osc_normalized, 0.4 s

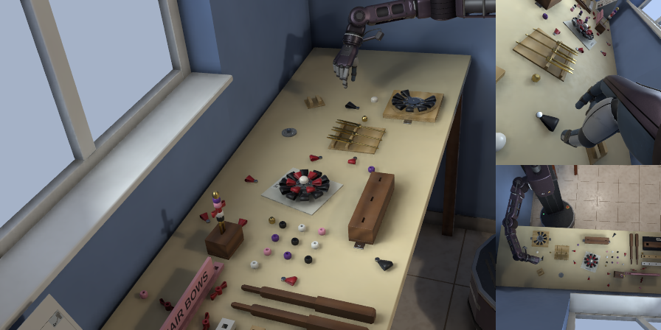R 635 -246 88, 0 0 -100, 54 84 0, 23, tips 12 14 105, 13 64 105, 5 37 62, -8 34 56, -18 33 50. Base. Camera 730 1573 1021, 12 -82 -55, -99 -6 -13

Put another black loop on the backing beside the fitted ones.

[0.003, 0.000, -0.002, -0.002, 0.004, 0.000, 0.42, 0.000, 0.000, 0.000, 0.000, 0.000, 0.000, 0.000, 0.000, 0.000, 0.000, 0.000, 0.000, 0.000, 0.000, 0.000, 0.025, 0.018, 0.006]
